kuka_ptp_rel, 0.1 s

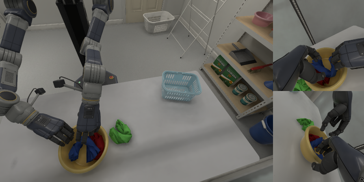R joints 11 70 -49 37 80 -56 -61, 724 -55 80, 27 12 -96, 42 88 22, 36, tips 15 21 124, 21 72 125, 4 72 125, -12 72 122, -28 74 109. L joints -21 71 35 42 -12 -65 -3, 746 30 136, 6 -34 -94, -99 7 -9, 40, tips 15 -19 125, 24 -74 125, 7 -75 125, -10 -40 66, -21 -39 60. Torso joints 461. Camera 934 175 633, -54 18 -82, 25 97 5

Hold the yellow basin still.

R: PTP_REL {A1 -0.23, A2 0.04, A3 0.10, A4 -0.49, A5 0.12, A6 0.13, A7 -0.34}
R: GRIP(28.4)
R: SET_thumb({thumb_x 0.1, thumb_y 1.8, thumb_z 0.0})
R: SET_index({index_x 0.0, index_y -1.5, index_z 0.0})
R: SET_middle({middle_x 0.0, middle_y -1.5, middle_z 0.0})
R: SET_ring({ring_x 0.0, ring_y -1.6, ring_z 0.0})
R: SET_little({little_x 0.0, little_y -1.6, little_z 0.0})
L: PTP_REL {A1 -0.30, A2 -0.34, A3 -0.33, A4 -0.88, A5 -0.10, A6 1.14, A7 -0.19}
